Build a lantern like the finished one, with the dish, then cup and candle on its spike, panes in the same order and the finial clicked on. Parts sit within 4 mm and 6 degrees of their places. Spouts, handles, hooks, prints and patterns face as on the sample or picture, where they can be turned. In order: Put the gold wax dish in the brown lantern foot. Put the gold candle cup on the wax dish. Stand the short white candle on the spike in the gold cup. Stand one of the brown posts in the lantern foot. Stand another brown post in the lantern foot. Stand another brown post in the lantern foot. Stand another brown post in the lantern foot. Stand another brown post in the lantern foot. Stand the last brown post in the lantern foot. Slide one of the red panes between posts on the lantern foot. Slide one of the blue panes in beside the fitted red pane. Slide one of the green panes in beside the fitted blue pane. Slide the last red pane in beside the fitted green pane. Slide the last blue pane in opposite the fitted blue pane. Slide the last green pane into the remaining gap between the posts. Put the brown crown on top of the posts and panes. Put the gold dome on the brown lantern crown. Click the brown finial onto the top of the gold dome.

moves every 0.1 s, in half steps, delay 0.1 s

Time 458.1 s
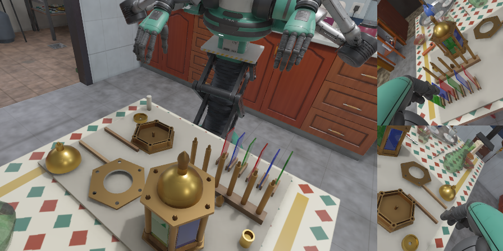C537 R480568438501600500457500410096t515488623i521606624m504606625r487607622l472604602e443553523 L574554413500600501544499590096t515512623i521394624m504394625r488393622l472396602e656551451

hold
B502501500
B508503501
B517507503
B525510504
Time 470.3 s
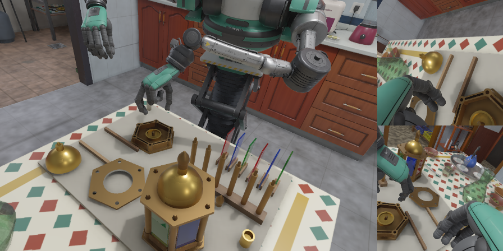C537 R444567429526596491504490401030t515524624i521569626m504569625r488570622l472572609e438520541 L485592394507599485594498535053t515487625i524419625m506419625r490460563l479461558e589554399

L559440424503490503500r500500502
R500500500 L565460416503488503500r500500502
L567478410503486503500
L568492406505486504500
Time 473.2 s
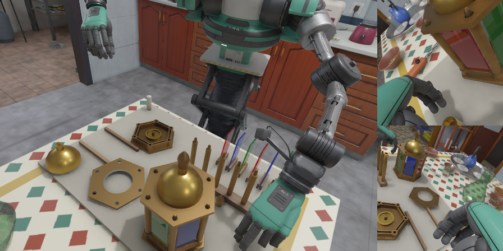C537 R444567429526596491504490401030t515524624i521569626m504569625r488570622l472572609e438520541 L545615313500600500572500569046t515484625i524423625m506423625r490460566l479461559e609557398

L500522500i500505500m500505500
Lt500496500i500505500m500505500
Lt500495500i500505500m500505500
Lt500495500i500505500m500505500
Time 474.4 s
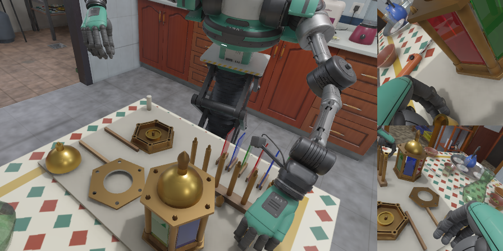C537 R444567429526596491504490401030t515524624i521569626m504569625r488570622l472572609e438520541 L544620313500600500572500569021t515473625i524437626m507436626r490460566l479461559e607558399

L499466502r500500497
L499436504m499507497r500500497l501499497
L495412509t501486496
L488394518i499506498m499508497r500500497l500500498
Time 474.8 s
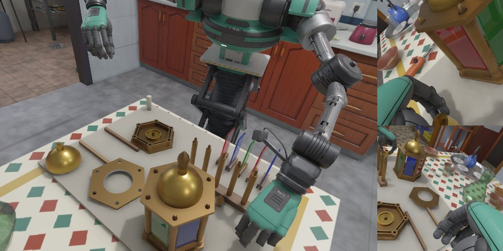C537 R444567429526596491504490401030t515524624i521569626m504569625r488570622l472572609e438520541 L544614313500600500572500569020t515472624i524437625m507436625r490460562l479461556e610556398

L479392532t501485496i499507498r500500497l500500498
L468396546t501483495i499508498m500509497
L457410560r500499498l500499498e518472494
L445428574
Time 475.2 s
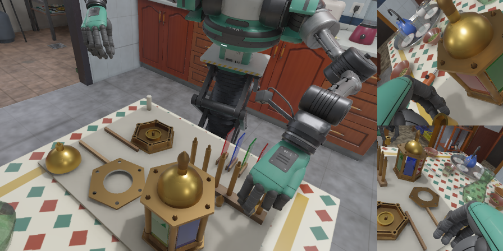C537 R444567429526596491504490401030t515524624i521569626m504569625r488570622l472572609e438520541 L539590320500600499572501570019t515471624i524437625m506437625r491460558l479460553e617549396

L439448582l500499499
L433468590r499499499l500499499
L430482593
L429494594
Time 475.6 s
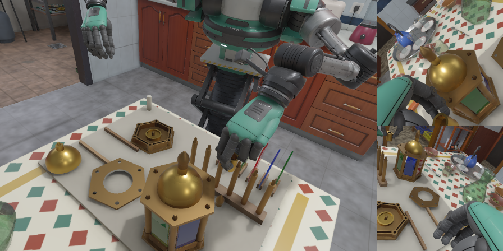C537 R444567429526596491504490401030t515524624i521569626m504569625r488570622l472572609e438520541 L528581335500600499572501570019t515471624i524438625m506437625r490459557l479459551e617548396

L429500594r500498499l500499500
L428502596503500500500e464502497
L429502594
L429502594
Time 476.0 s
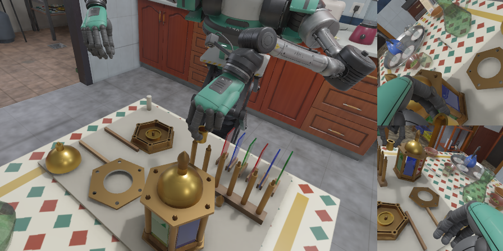C537 R444567429526596491504490401030t515524624i521569626m504569625r488570622l472572609e438520541 L513580355500600499572501570019t515471624i524438625m506437625r490457556l478458551e612549396

L429502594
L429504594
L430510593
L433528590
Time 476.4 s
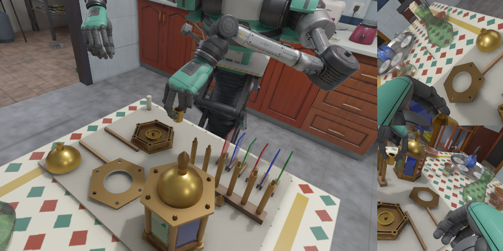C537 R444567429526596491504490401030t515524624i521569626m504569625r488570622l472572609e438520541 L499581374500600500572500570019t515471624i524438625m506437625r490457556l478458551e601551396

L438546583e442516515
L449570569501500498500
L460586553
L474596535
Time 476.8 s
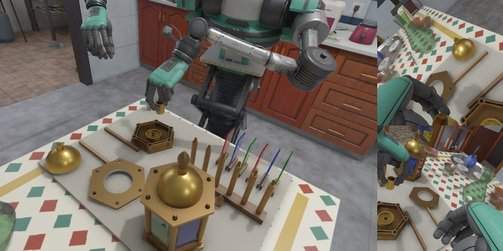C537 R444567429526596491504490401030t515524624i521569626m504569625r488570622l472572609e438520541 L486589391500600500572500570019t515471624i524438625m506437625r490457556l478458551e589554399

L485594519
L494572508
L499546502
L500520500
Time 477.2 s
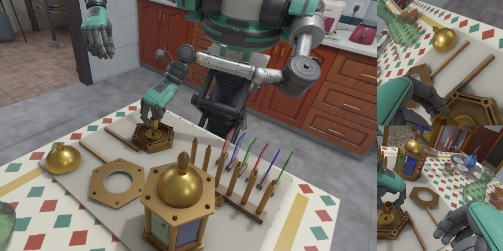C537 R444567429526596491504490401030t515524624i521569626m504569625r488570622l472572609e438520541 L482608396501600500572499570019t515471624i524438625m506437625r490457556l478458551e586563404

L502508501
hold
hold
hold
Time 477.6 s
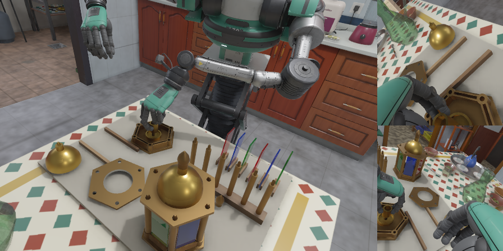C537 R444567429526596491504490401030t515524624i521569626m504569625r488570622l472572609e438520541 L482611396500600500572500570019t515471624i524438625m506437625r490457556l478458551e586564404

hold
L501498498
L501496498
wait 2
Lt500483495i498509497
hold
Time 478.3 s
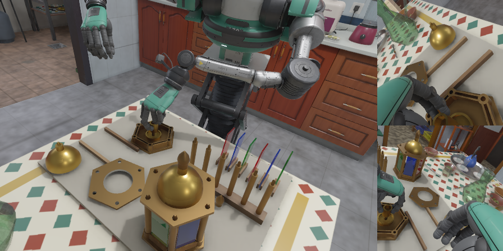C537 R444567429526596491504490401030t515524624i521569626m504569625r488570622l472572609e438520541 L482610396500600500572500570019t515471624i524438625m506437625r490457556l478458551e586564404

L499504502499500502500
L498510506498500506500e504502501
L497514507497500507500
L499516504
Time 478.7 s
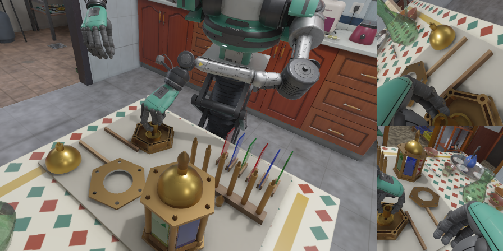C537 R444567429526596491504490401030t515524624i521569626m504569625r488570622l472572609e438520541 L482612397498600499572502569019t514471624i524438625m506437626r490457556l478458551e587564404

L500518500
L500522500
L500518500
hold
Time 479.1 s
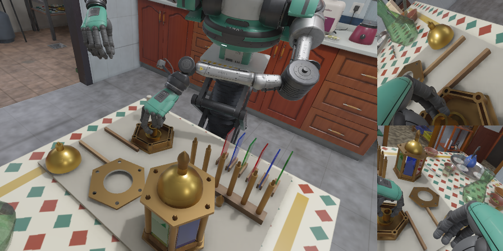C537 R444567429526596491504490401030t515524624i521569626m504569625r488570622l472572609e438520541 L482615397497600498572504570019t514471624i524438625m506437626r490457556l478458551e587566405

L502502501
hold
hold
L500502500t501491498i499504499m500505498
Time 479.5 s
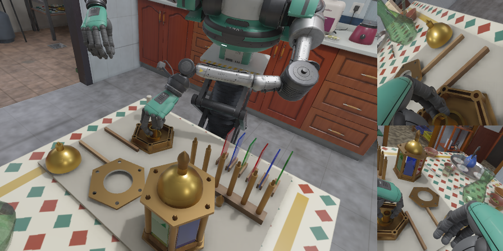C537 R444567429526596491504490401030t515524624i521569626m504569625r488570622l472572609e438520541 L482616397496600498572504569019t514471624i524438625m506437625r490457556l478458551e587566405

Lt501500500i500501500m500501500
Lt500501500i500499500m500499500
Lt500501500i500498500m500498500
Lt500501500i500497500m500497500
Lt500502500i500497500m500497500
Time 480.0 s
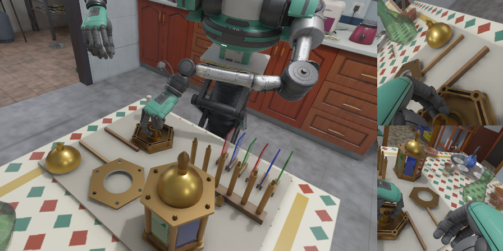C537 R444567429526596491504490401030t515524624i521569626m504569625r488570622l472572609e438520541 L482616397497600498572504569024t515474624i524436625m506435626r490457556l478458551e587566405

Lt500507500i500492500m500492500r500502503l501502502
Lt500506500r500503504l500501503
Lr500502506l501502506
Li500498500l500500504
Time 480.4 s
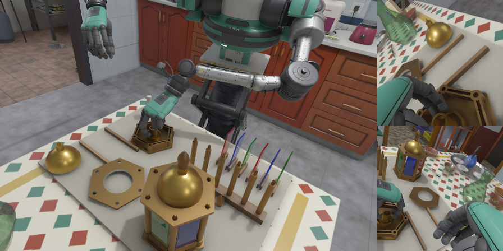C537 R444567429526596491504490401030t515524624i521569626m504569625r488570622l472572609e438520541 L482617397497600498572504569036t514479624i524429625m506428626r490459559l478459553e587566405

Ll500500502
Lr500500502l500500502
L500492500r500500502
L500478500r500500502
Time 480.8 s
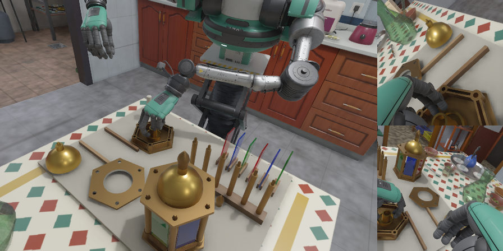C537 R444567429526596491504490401030t515524624i521569626m504569625r488570622l472572609e438520541 L482616397497600498572504569039t514480624i524427625m506426626r490460563l478460557e587566405

L500458500r500500502l500500501
L500440503
L496438517500502500500e490474490
L490452544501506498500l501501501
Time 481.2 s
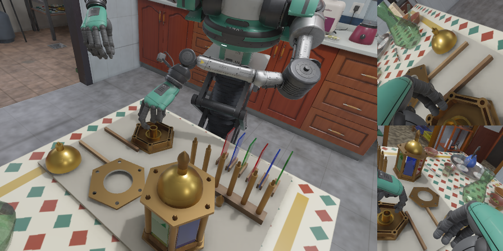C537 R444567429526596491504490401030t515524624i521569626m504569625r488570622l472572609e438520541 L482607397496600498572504570039t514480624i524427625m506426626r490460566l478460559e587564404

L484470574500508497500
L478486598501510496500
L473494612503514497500
L474498615503514497500
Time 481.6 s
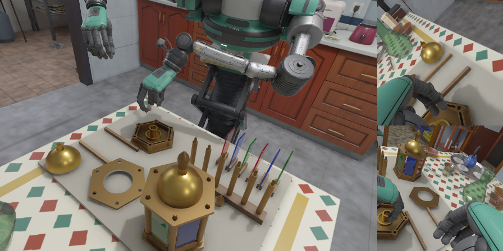C537 R444567429526596491504490401030t515524624i521569626m504569625r488570622l472572609e438520541 L478602413498600499576502565039t514480624i524427625m506426626r490460566l479461560e582562405

L476500612501512498500e450504527
L478500603500512497500e450496524
L483500579500510497500e460484514
L489506548501506498500e474482507
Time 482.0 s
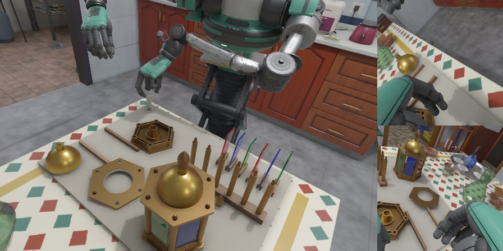C537 R444567429526596491504490401030t515524624i521569626m504569625r488570622l472572609e438520541 L473602436500600499582501558039t514480624i524427625m506426626r490460566l479461560e572563410

L495508522e489488501
hold
hold
hold
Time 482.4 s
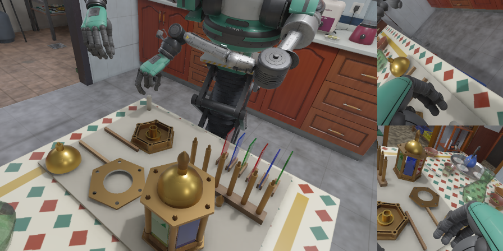C537 R444567429526596491504490401030t515524624i521569626m504569625r488570622l472572609e438520541 L472603440500600500582500557039t514480624i524427625m506426626r490460566l479461560e568561411

hold
L500510500500502500500t501495500i500505500m500506500
L499520502
L499536502500502500500t500495500i500505500m500506500
L499546502t500496500i500505500m500506500
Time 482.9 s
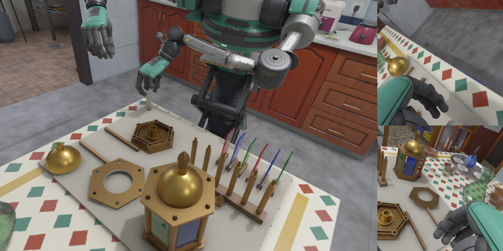C537 R444567429526596491504490401030t515524624i521569626m504569625r488570622l472572609e438520541 L472605440500600500583500556030t515476624i524431625m506432626r490460566l479461560e569561411

L500544500t500496500i500505500m500506500
L500530500t500496500i500505500m500506500
L502514501t500495500i500506500m500506500
Lt500495500i500506500m500506500
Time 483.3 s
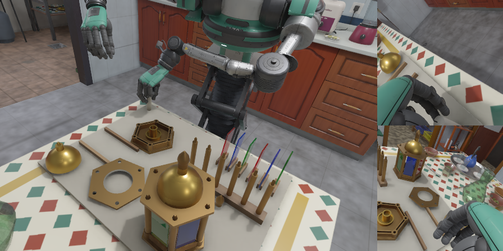C537 R444567429526596491504490401030t515524624i521569626m504569625r488570622l472572609e438520541 L472613440500600500583500555017t515471625i524438626m506440626r490460566l479461560e569565413

Lt500495500i500506500m500506500
Lt500500499i500506500m500501499
Lt500494498i499502499m500504498
Lt501486496i499504498m500507497r500500498l500500498
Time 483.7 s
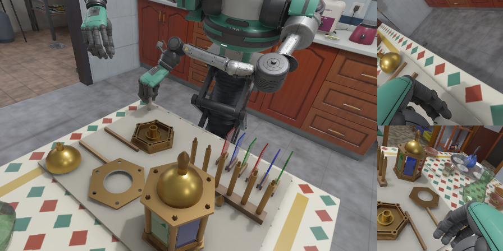C537 R444567429526596491504490401030t515524624i521569626m504569625r488570622l472572609e438520541 L472613440500600500583500555013t515471625i524443626m506442626r490460566l479461560e569565413

L500498500t502482495i499505497m500508496r500500497
L500486500m499508496r500500497l501500497
L501470496t501485496i498507498r500500497e499484492
L505454481r500500497l501499497e505476481
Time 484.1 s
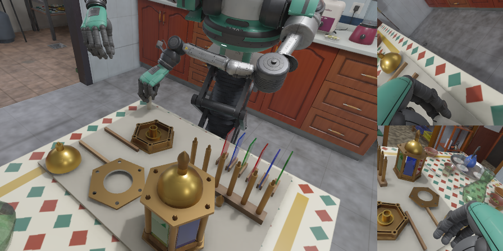C537 R444567429526596491504490401030t515524624i521569626m504569625r488570622l472572609e438520541 L472612440500600500583500555011t516468624i524442625m506442626r490460563l479461557e569565413

L510446459r500500497e516472474
L518452427
L524460404i499507497r500499497l500500498
L527466391t500485495i499508497l500500498
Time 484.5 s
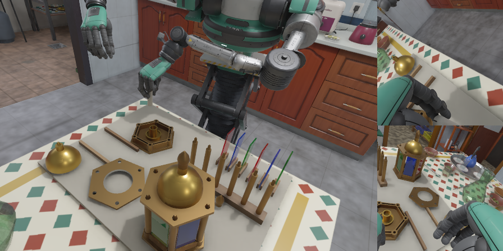C537 R444567429526596491504490401030t515524624i521569626m504569625r488570622l472572609e438520541 L474602429500600500583500555011t516468625i523442626m506442626r490460560l479460554e573560408

L527466391i499507497l500500498
L527466391r499499498l500499498e550474471
L525472396500498500500e544474474
L521490417
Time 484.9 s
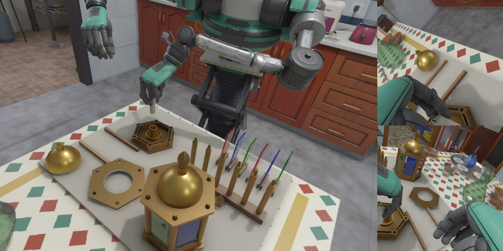C537 R444567429526596491504490401030t515524624i521569626m504569625r488570622l472572609e438520541 L480595404500600500583500556011t516468624i524442625m506442626r490458557l479459551e585554400

L515510440r500498499l500499499
L508524468t500484495i498508497m500509496
L502528488499500502500
L500520500
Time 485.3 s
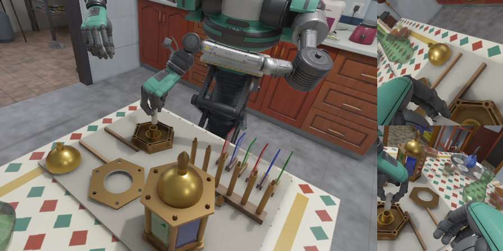C537 R444567429526596491504490401030t515524624i521569626m504569625r488570622l472572609e438520541 L482598396500600500583500556011t516468624i524442625m506442626r490457556l478458551e588554399

L502508501
hold
hold
L497506503498500499500
L493512505497500497500
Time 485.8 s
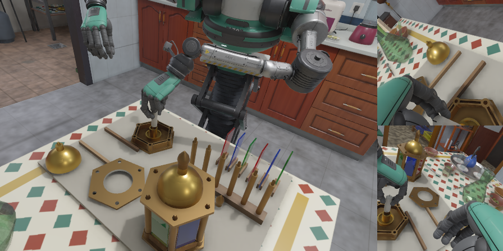C537 R444567429526596491504490401030t515524624i521569626m504569625r488570622l472572609e438520541 L483600396500600500583500556011t516468624i524442625m506442626r490457556l478458550e589555400

L493516505
L497516503
L500522500
L500526500
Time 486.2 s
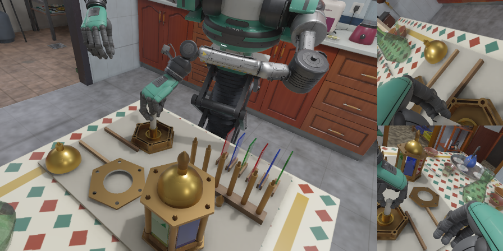C537 R444567429526596491504490401030t515524624i521569626m504569625r488570622l472572609e438520541 L482603397501600498583500556011t516468624i524442625m506442626r490457556l478458550e588557400

L502528501
L502526501t500482494i499509497m499510496
L501520498t500480493m499510495
Li498509497
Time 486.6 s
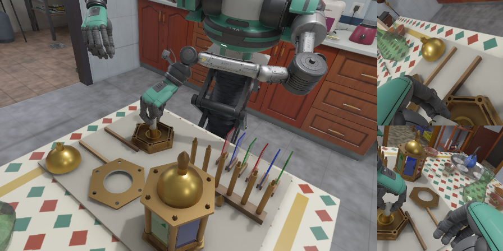C537 R444567429526596491504490401030t515524624i521569626m504569625r488570622l472572609e438520541 L481606397500600498583501556010t515468624i524443625m506443626r490457556l478458550e588558401

L501510498t501480493
L500500500
L501500498
hold
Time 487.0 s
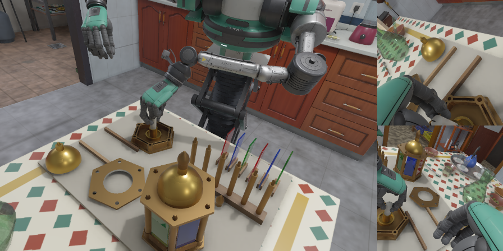C537 R444567429526596491504490401030t515524624i521569626m504569625r488570622l472572609e438520541 L481606397501600498583500556010t515468624i524443625m505442625r490457556l478458550e588558401

hold
hold
Lt501485495i499507497m500508497
Lt500495499i500503499m500503499
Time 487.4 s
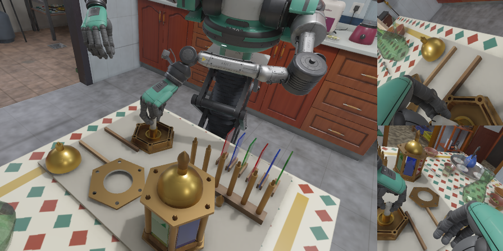C537 R444567429526596491504490401030t515524624i521569626m504569625r488570622l472572609e438520541 L482606397501600498583500556011t515468624i524442625m505442626r490457556l478458550e588558401

Lt500501500i500499500m500499500
Lt500501500i499499500m500499500
Lt500501500i499498500m500498500
Lt500502500i500498500m500498500
Lt500505500i500492500m500493500r500501501l500501501
Lt500509500i500488500m500489500r500501502l501503503
Lt500506500i500491500m501491500r500502506l500501504
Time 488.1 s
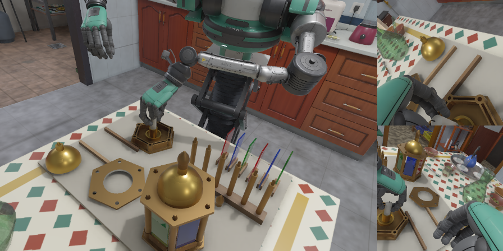C537 R444567429526596491504490401030t515524624i521569626m504569625r488570622l472572609e438520541 L482607397501600498583500556019t515472624i524438625m505438626r490457556l478459551e588558401

Lr500501504l500501503
Lr500503504l500500505
Lr500501505
L500496503l501500504
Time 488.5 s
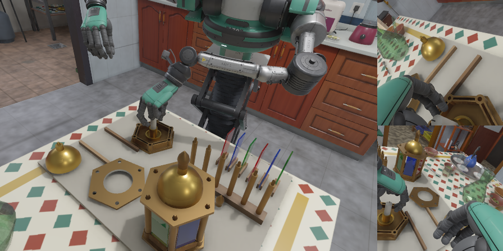C537 R444567429526596491504490401030t515524624i521569626m504569625r488570622l472572609e438520541 L482607397501600498583500556034t515478624i524429625m506429626r490459561l478461555e588558401

L500484503e498486496
L500470500
L500450500r500500501
L503436500
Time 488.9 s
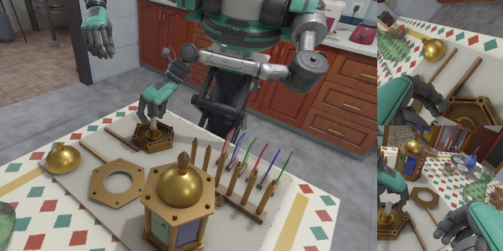C537 R444567429526596491504490401030t515524624i521569626m504569625r488570622l472572609e438520541 L482603397501600498583500556034t515478624i524429625m506429626r490460566l479461559e588555400

L508428493
L515434481
L537454458
L559474434
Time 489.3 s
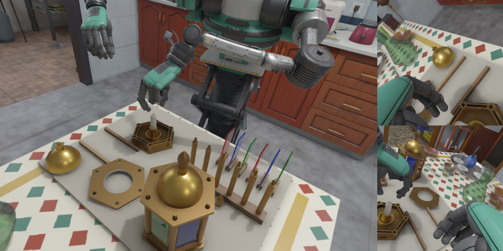C537 R444567429526596491504490401030t515524624i521569626m504569625r488570622l472572609e438520541 L484589394500600498583501556034t515478624i524429625m506429626r490460566l479461559e591551398

L571486419502500501500e574488485
L575490414e576486489
L576490412
L576490415
